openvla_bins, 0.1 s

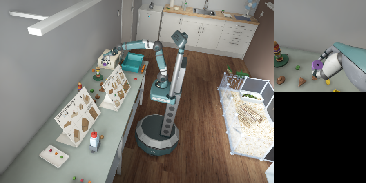R -326 -279 1965, -28 92 28, -84 -37 40, 21, tips 15 22 124, 16 70 125, 6 45 63. Base. Camera 2074, 8 -80 -60

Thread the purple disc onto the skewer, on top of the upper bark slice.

121 121 144 128 133 132 15 129 128 128 128 128 128 128 128 128 128 128 128
